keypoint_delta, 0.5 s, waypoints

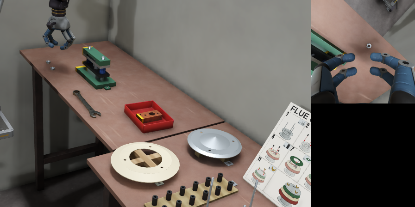R -364 682 1809, 0 100 0, -96 0 28, 31, tips 18 -24 131, 18 23 131, -18 23 131, -18 -23 131. Camera 1650, 5 45 89, 99 -10 0

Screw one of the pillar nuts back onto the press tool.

R468563511493501528503500472t500501500i500501500m500500500r500500500
